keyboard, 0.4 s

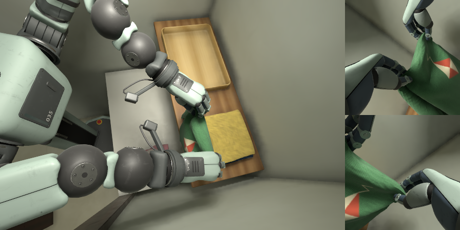R 127 399 19, 44 90 1, 90 -44 2, 4, tips 12 33 104, 17 50 105, 4 48 106, -11 42 102. L 100 400 145, 40 89 -20, -78 45 43, 2, tips 15 -37 104, 17 -52 106, 4 -50 105, -10 -45 102. Base. Camera 965, 9 94 32, 99 -10 0

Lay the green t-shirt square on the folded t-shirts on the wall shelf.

R> d22 f4 w5 l1 x3 L> d21 f5 w5 x2
